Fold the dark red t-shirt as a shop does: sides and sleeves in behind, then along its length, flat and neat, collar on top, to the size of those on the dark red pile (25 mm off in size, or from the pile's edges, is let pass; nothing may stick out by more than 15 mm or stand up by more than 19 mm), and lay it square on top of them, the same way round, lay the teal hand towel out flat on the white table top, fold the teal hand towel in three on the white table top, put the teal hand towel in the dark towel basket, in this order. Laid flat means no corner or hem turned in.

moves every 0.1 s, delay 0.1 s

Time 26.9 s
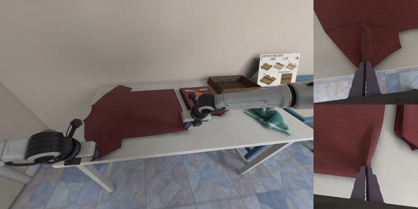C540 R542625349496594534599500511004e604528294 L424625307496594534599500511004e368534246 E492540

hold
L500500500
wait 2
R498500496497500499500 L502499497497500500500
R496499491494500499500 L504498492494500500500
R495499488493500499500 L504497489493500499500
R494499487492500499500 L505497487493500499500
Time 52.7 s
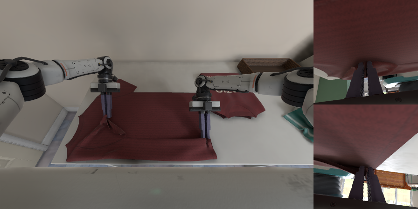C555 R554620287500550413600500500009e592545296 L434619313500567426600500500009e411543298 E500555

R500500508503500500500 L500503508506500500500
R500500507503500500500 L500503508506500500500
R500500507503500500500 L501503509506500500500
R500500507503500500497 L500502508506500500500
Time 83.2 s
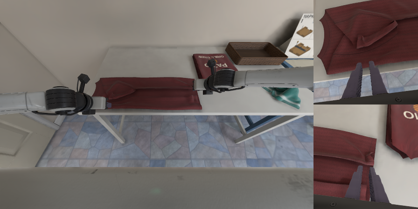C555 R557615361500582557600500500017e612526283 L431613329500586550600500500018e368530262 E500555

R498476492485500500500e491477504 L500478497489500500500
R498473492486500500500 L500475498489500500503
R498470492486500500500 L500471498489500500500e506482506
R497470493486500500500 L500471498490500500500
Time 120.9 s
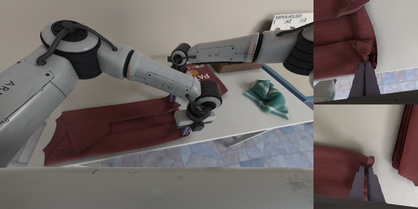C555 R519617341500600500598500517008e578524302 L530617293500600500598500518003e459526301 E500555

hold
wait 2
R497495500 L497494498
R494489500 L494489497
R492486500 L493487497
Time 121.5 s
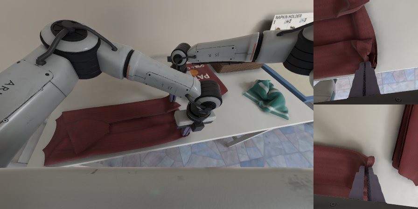C555 R519616341500600500598500517008e578523301 L529616293500600500598500518003e458525301 E500555

R493486500 L493487497
R493487499 L494487496
R493487499 L494487496
R493487500 L493487497
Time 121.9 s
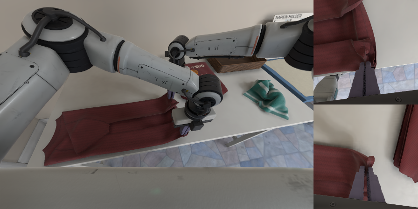C555 R516610341500600500598500517008e576521302 L526610291500600500598500518003e455521301 E500555

R493487500 L493487496
R493487499 L494487496
R493487499 L494487497
R492487500 L494487496
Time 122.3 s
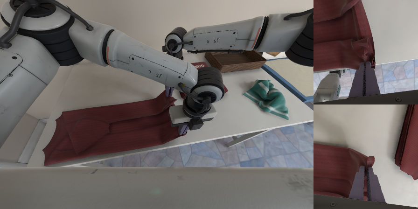C555 R513605341500600500598500517008e574518302 L523604290500600501598500518003e452518301 E500555

R493488500 L494488496
R496493500 L496493498
hold
L500500500
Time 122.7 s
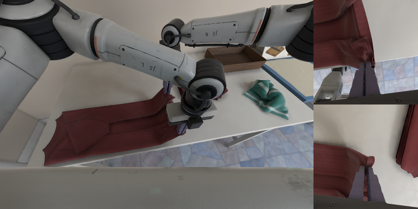C555 R510600340500600500598500517008e572516302 L521600288500600501598500518003e449515301 E500555

hold
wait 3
R495487499 L494489497e495489498
R489475498501500500500 L487478495
R485470498 L483475494501500500500
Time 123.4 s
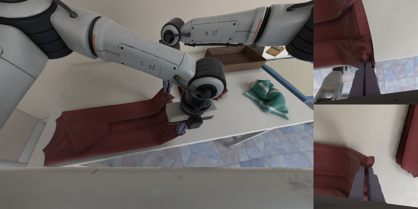C555 R509598340500600500598500517008e572515301 L520598288500600500598500518003e448513301 E500555

R484473498501500500500 L482476494
R484475498501500500500 L483477495501500501500
R483476498501500500500e488485496 L482479494
R482477497502500501500 L481480494501500501500
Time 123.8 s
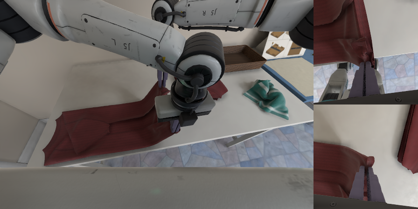C555 R502586339500600502598500517008e567509301 L512587285500600502598500518003e440506299 E500555

R482478497 L480481495
R481480498501500500500 L480482496
R479482498501500500500 L479483495501500501500
R478483497 L478484495
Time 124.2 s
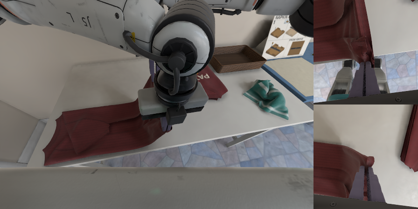C555 R494576338499600504598500517008e560504299 L504578283500600504598500518003e431501297 E500555

R478483496502500501500 L478484494
R477484496 L477485495500500500500
R476485496501500500500 L476486495501500500500
R474487496501500500500 L475487495
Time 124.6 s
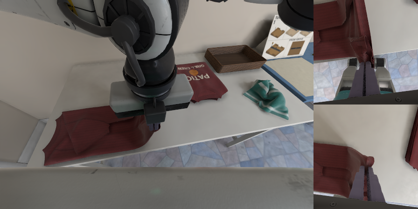C555 R484568336499600505598500517008e552501298 L494571281499600505598500518003e421498294 E500555

R476489497502500500500 L479490496500500501500e480494490
R485493498 L489495498e490495494
L497498499e498498498
R500500501500500501500 Le501500500
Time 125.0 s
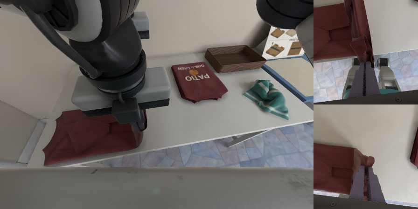C555 R475564334500600507598499517008e543500296 L485567280499600507598500518003e413496291 E500555

hold
hold
hold
R501500501 L501500500500501500500
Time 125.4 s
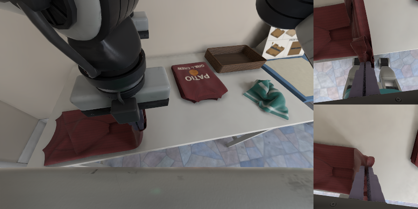C555 R475564334499600507598500517008e543500296 L485567279499600506598500518003e413496290 E500555

R502500501 B500500502
R502500501 L501500500 B500500504
R502500501500501500500 L502500500 B500500506
R503500501 L502500500500501500500 B500500508
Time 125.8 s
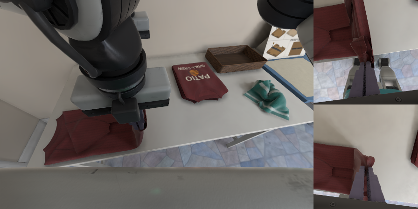C555 R475564335499600507598500517008e543500296 L485567280499600507599500517003e413496291 E500555

R505500501500501500500 L503500500 B500500510
R506500501501502500500 L504500500500501500500 B500500511
R508499501501502500500 L504500500500502500500 B500500513
R509499502500502500500 L505500501500503500500 B500500515
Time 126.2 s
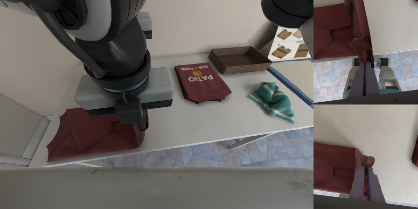C555 R477564335499600507599500515008e545500297 L487567280499600507599500516003e414496291 E500555

R510500502500502500500 L506500501 B500500517
R512500502500503500500 L506500500500503500500 B500500518
R513500502500503500500 L507500500500504499500 B500500519
R514500502500503500500 L508500501499503499500 B500500520
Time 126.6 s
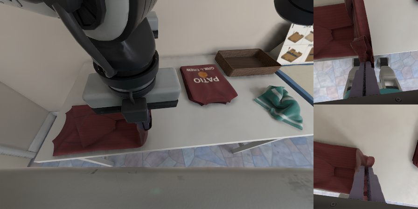C555 R482564335499600507599500512008e549499297 L489567280499600507599501512003e417496292 E500555

R515500502500504500500 L509500501499503500500 B500500521
R517500502500504500500e515495498 L509500500500504500500 B500500522
R518500501500504500500 L509500500500504500500 B500500523
R518499501500504500500 L509500500500504500500 B500500523
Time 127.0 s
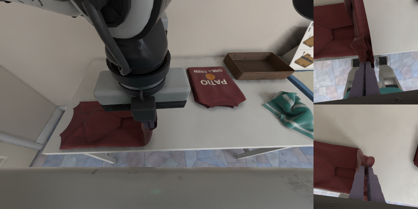C555 R489564336500600507600500506008e555498297 L493567280500600507600500506003e420496293 E500555

R518499501500504500500 L510500500500504500500 B500500523
R519500501500505500500 L511500500500505500500 B500500524
R519500500500505500500 L511500500500505500500 B500500524
R519500500500504500500 L510500500500504500500 B500500523
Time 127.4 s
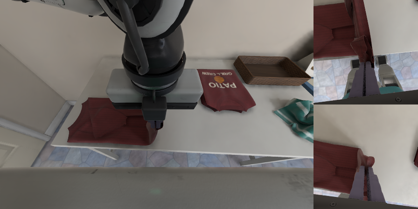C555 R497563337500600507600500499008e563497296 L497567281500600507600500499003e425497294 E500555

R520500500500504500500 L510500499500504500500 B500500522
R520500499500505500500 L510500499500505500500 B500500522
R519500499500505500500 L510500499500505500500 B500500521
R517500499501504499500 L510500499499504500500 B500500520
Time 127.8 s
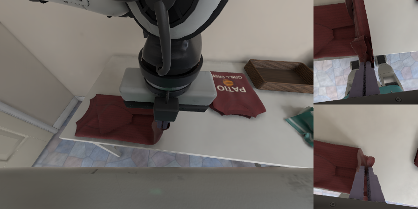C555 R506564336500600507600500492008e571497295 L502567281500600507600500492003e429497295 E500555

R517499499500504499500 L510500498499504500500 B500500519
R517499498500504500500e513495494 L509500498500504500500 B500500518
R516500498500503500500e514496494 L508500499500504500500 B500500517
R514500498500503500500 L508500499500503499500 B500500515
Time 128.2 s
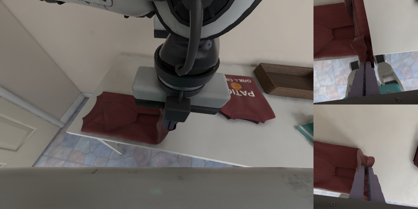C555 R513563336501600507599500486008e578496293 L506567280500600507599501486003e434497296 E500555

R513500498500504500500 L507500499500503499500 B500500513
R513500498500503500500 L507500498500503500500 B500500511
R512499499500502500500 L506500498500503500500 B500500510
R510500499500502500500 L505500499500502500500 B500500508
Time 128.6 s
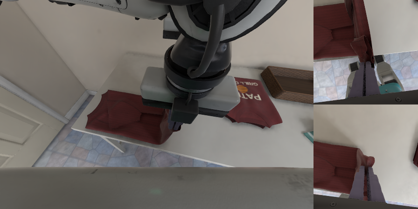C555 R519564335501600507598500481008e583496291 L510567280501600507598500481003e437498296 E500555

R507500499501502500500 L504500499500502500500 B500500506
R506500499501502500500 L504500499 B500500504
R506500499 L503500499499501500500
R505500499500501500500 L502500499499501500500
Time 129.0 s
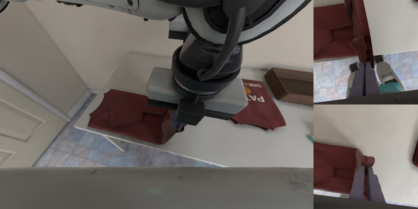C555 R523564334501600507598500478008e586496290 L512567279502600507598500478003e439498296 E500555

R503500499 L502500499500501500500
R502500500
hold
hold
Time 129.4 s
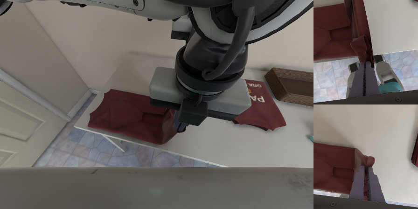C555 R525564334501600507597500477008e587496289 L512567279502600507597500477003e439498296 E500555

R500500500 L500500500
hold
R492499502 L491498502
R480497505501500500500 L479496505499500500500
R473496507 L472496506
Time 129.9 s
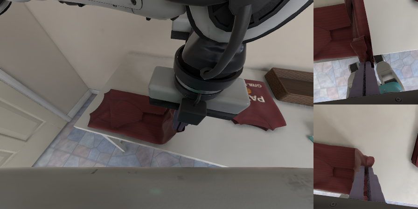C555 R523564334501600507597500477008e586496290 L511567280502600507597500477003e437498296 E500555

R473497507502500499500 L472497506498500501500
R475498507 L474498506
R475499507502501500500 L474499506499501501500
R475499507 L474499506499501501500
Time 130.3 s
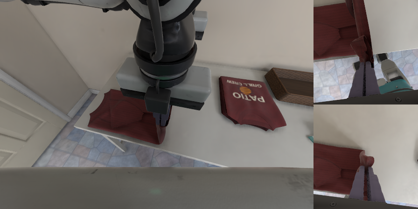C555 R512562337503600508597499477008e575495293 L499565282502600505597500477003e425500296 E500555

R475499507 L475499506498500501500
R476501506501500500500 L476501506e476504494
R476502506502500500500 L477502506499500501500e476503493
R476503506 L477503505
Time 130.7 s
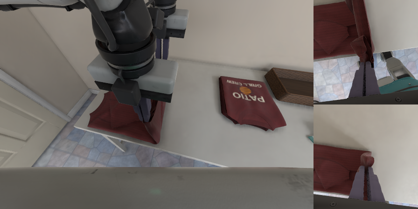C555 R501562339503600509597499476008e564496296 L488565285501600503597500476003e413503294 E500555

R476505506502500500500 L477506505499500501500
R477508506 L478508506
R478510507e476505501 L479509505499500501500
R478511507 L479511505
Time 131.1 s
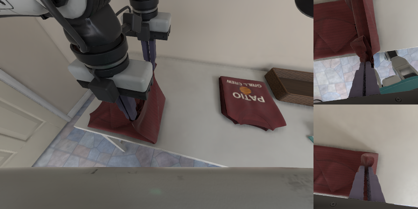C555 R490565342503599511597500476008e553498297 L478567288501600502597500476003e403507291 E500555

R477512506502500500500 L479512505499500500500
R478514506 L480513505
R479514506502500500500 L481514504499500501500
R485510504 L487510503499500501500
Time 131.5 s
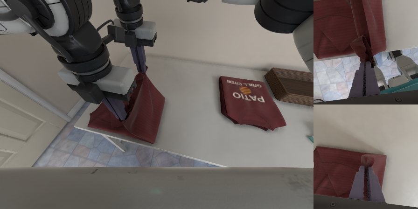C555 R480570344504599512597499476008e542502297 L469573290501600501597500476003e393512287 E500555

R494504502 L494504501
hold
hold
hold
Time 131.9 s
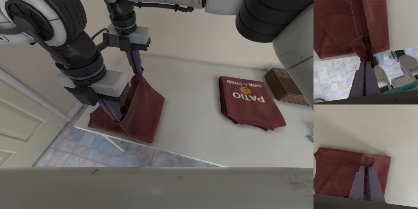C555 R476573345503599513597500476008e538505297 L465575291500600500597500476003e390515286 E500555

hold
L501500500
R501500501 B500500501
L501500500 B500500502
R502500501 L501500500500501500500 B500500504
